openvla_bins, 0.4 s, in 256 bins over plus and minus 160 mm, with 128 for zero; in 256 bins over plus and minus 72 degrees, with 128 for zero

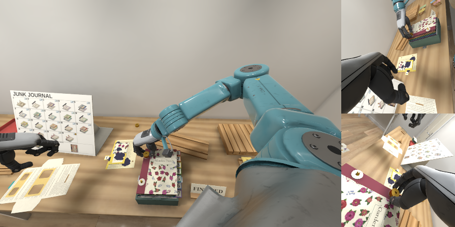R -97 162 488, 0 77 64, -98 -13 16, 18, tips 14 31 124, 23 64 125, 6 63 124. L -397 146 376, 0 77 64, -73 44 -53, 20, tips 17 -22 106, 17 -71 108, 6 -43 74. Base. Head -43 40. Camera 556, 0 -76 -64

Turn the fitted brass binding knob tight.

128 128 129 128 121 122 7 127 125 129 128 129 128 128 128 128 128 128 128 128 128 128 54 128 128 128 128 128 128 128 128 128 128 128 128 128 128
